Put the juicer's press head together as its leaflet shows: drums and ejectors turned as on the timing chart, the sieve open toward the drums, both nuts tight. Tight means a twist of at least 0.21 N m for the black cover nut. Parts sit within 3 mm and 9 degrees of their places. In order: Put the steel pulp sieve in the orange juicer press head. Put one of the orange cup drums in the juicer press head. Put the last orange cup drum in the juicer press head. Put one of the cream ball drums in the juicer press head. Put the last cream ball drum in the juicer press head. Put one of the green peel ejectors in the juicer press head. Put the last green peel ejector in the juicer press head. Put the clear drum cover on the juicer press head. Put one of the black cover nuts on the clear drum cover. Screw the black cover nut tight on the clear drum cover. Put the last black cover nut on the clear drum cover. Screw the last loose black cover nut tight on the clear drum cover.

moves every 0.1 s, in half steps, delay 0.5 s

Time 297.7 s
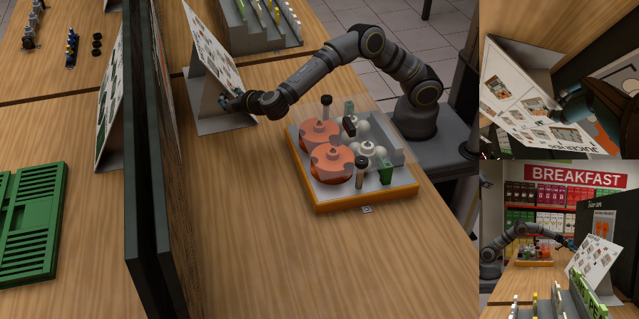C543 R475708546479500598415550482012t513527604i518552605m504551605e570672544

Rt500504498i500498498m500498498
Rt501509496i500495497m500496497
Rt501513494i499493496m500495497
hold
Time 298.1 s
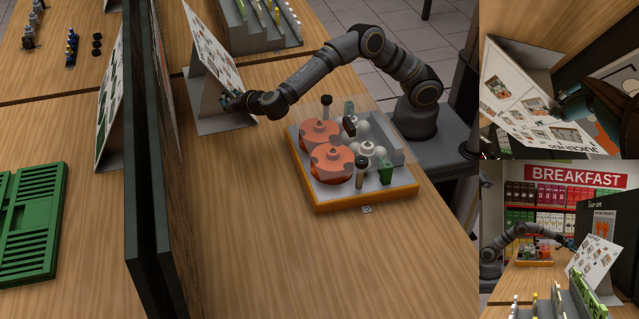C543 R475708545479500598415550482002t513531605i518546606m504545606e570672544

hold
R502500492m501495497
R504500478
R506500464
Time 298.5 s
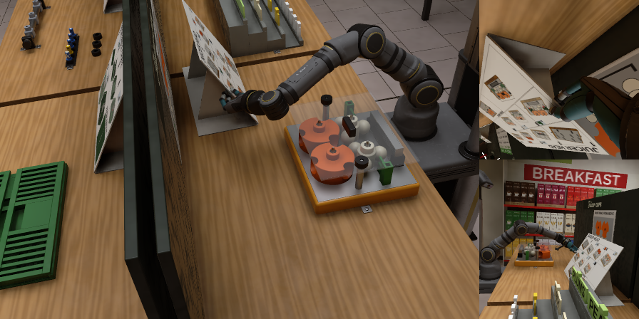C543 R475708546479500598415550482000t513532604i518544605m503544605e570672544

R509500452500502500500
R511500448
R511498446
R511500446
R509500444
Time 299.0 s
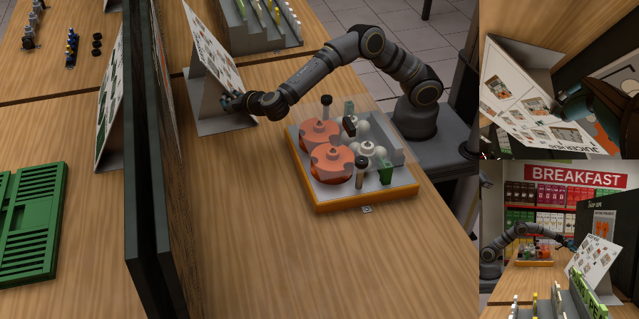C543 R476708544479500598415550482000t513533604i517544605m504544605e570673544

R511500446
R511500446e490522474
R511498446
R509498446
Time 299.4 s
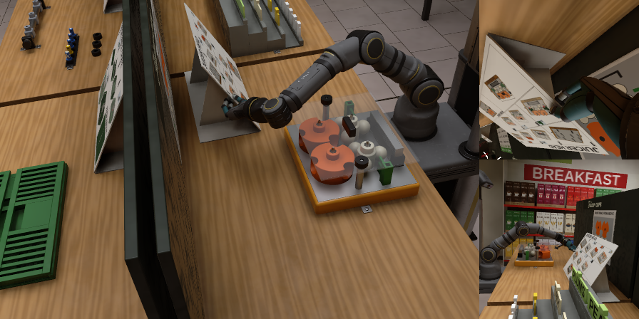C543 R477708536480500598415550483000t513533604i517544605m504544605e569674540

R509498444500502500500
R511500446
R511498446
R511500450
